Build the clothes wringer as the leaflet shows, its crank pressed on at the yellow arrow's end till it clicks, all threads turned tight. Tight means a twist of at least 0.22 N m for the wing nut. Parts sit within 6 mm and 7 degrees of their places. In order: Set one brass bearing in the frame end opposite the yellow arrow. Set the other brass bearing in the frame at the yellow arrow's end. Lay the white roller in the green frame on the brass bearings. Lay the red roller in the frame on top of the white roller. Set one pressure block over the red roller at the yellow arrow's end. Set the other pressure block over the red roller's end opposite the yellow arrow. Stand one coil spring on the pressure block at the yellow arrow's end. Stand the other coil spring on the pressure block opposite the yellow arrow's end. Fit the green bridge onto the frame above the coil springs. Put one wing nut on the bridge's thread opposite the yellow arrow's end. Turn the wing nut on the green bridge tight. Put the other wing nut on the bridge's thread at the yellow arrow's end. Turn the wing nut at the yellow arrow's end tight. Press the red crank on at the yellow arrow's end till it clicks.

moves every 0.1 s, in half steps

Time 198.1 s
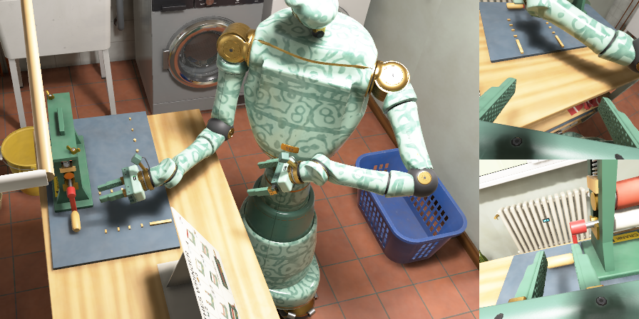C545 R422851548407524473472500596033e512844624 L539837563418553523527500596110e656802541

hold
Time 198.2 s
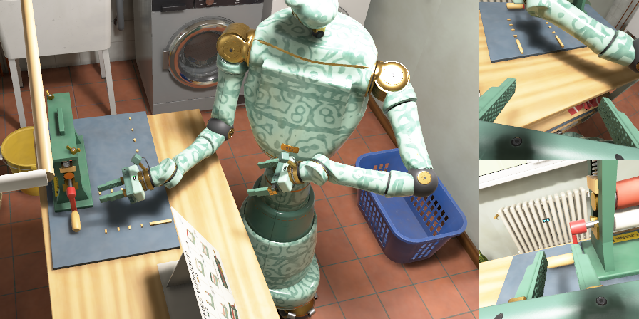C545 R422851548407524473472500596033e512844624 L539837563418553523527500596110e656802541

hold
hold
hold
hold
R502498500
hold
hold
R500500502
done
